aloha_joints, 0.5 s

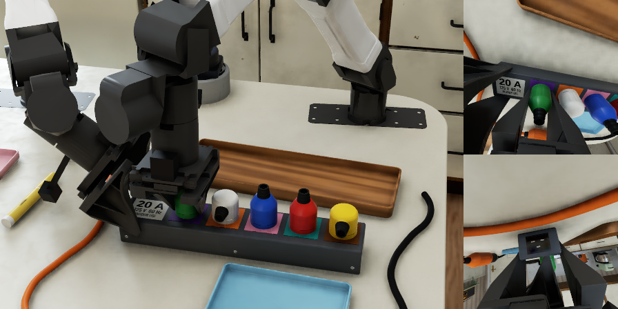R joints 29 24 107 15 49 -43, 413 -5 28, 6 78 -63, -100 8 0, 60. L joints 32 39 67 68 92 27, 413 63 53, 11 -2 -99, 9 100 -1, 33. Camera 1127 253 601, -83 -15 -54, -16 99 -3
[0.561, 0.685, 1.161, 1.195, 1.613, 0.466, 0.45, 0.504, 0.422, 1.863, 0.259, 0.863, -0.758, 0.80]

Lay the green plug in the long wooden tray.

[0.561, 0.695, 1.137, 1.216, 1.612, 0.468, 0.38, 0.500, 0.421, 1.867, 0.254, 0.853, -0.759, 0.73]
